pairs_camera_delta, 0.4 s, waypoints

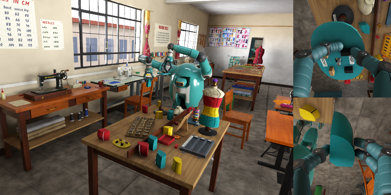R 24 -193 2225, 1 89 45, -94 -15 31, 38, tips 0 -28 145, 12 27 146, -12 29 146. L 197 -262 1971, -17 97 18, 72 24 -65, 30, tips 0 23 143, 12 -7 140, -12 -42 148. Base. Camera 1492, 5 -96 -27

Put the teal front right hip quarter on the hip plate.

R: position x=+0 y=+0 z=+0 grip=-15 thumb thumb_x=+0 thumb_y=+16 thumb_z=-5 index index_x=+0 index_y=-11 index_z=-3 middle middle_x=+0 middle_y=-15 middle_z=-4 | L: position x=+2 y=+8 z=+0 rotation rx=+1.9 ry=+0.3 rz=+0.9 grip=-14 thumb thumb_x=+0 thumb_y=-28 thumb_z=-13 index index_x=+0 index_y=+0 index_z=+0 middle middle_x=+0 middle_y=+42 middle_z=-12 | base forward=+0 left=+0 turn_left=+0.0
